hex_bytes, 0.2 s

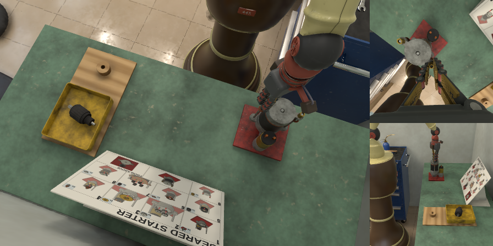R 242 690 263, 0 100 0, -91 0 -41, 11. Base. Camera 1741, 1 96 28, 100 -1 0

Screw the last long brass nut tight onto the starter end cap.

80080080080F814898D5A800800800
